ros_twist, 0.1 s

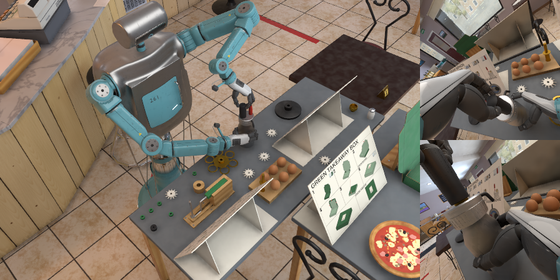R 400 258 86, -40 85 -35, 90 43 1, 72, tips 15 3 125, 20 89 125, 5 91 125. L 395 240 260, 0 -1 -100, -84 -54 0, 24, tips 15 -26 124, 21 -65 126, 4 -64 125. Base. Camera 1312 -735 1486, -52 43 -73, 70 71 -7

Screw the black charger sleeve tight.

right_twist: {linear: {x: 0.000, y: 0.000, z: 0.000}, angular: {x: 0.00, y: 0.00, z: 0.00}}
right_gripper: {position: 0.057}
right_thumb: {thumb_x: -0.010, thumb_y: 0.001, thumb_z: 0.002}
right_index: {index_x: -0.004, index_y: 0.011, index_z: 0.001}
right_middle: {middle_x: 0.000, middle_y: 0.000, middle_z: 0.000}
left_twist: {linear: {x: 0.001, y: -0.003, z: -0.003}, angular: {x: 0.00, y: 0.00, z: 0.08}}
left_gripper: {position: 0.009}
left_thumb: {thumb_x: 0.004, thumb_y: 0.080, thumb_z: 0.020}
left_index: {index_x: 0.009, index_y: -0.060, index_z: 0.019}
left_middle: {middle_x: -0.002, middle_y: -0.031, middle_z: 0.014}
cmd_vel: {linear: {x: 0.000, y: 0.000}, angular: {z: 0.00}}
